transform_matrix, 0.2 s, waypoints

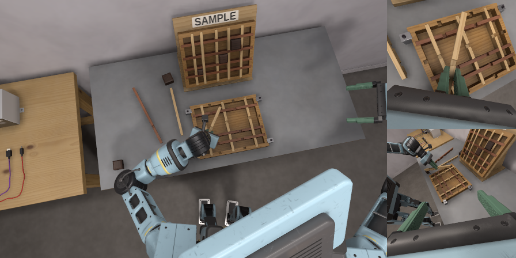R 531 -314 350, 5 81 -58, 100 -9 -3, 110. L 447 158 108, 41 -23 -88, -34 -94 9, 11. Base. Camera 231 212 1113, 22 2 -98, 7 -100 0
right matrix: 0.077 0.996 0.053 0.531 0.573 -0.088 0.815 -0.314 0.816 -0.032 -0.577 0.350; gripper: 0.110
left matrix: 0.848 -0.339 0.407 0.447 -0.264 -0.937 -0.230 0.158 0.459 0.088 -0.884 0.108; gripper: 0.011
base: 0.000 0.000 0.000

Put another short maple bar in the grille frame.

right matrix: 0.070 0.997 0.044 0.531 0.572 -0.076 0.817 -0.314 0.817 -0.033 -0.575 0.350
left matrix: 0.871 0.027 0.491 0.488 0.083 -0.992 -0.092 0.063 0.485 0.121 -0.866 0.103; gripper: 0.000
base: 0.001 0.000 0.000
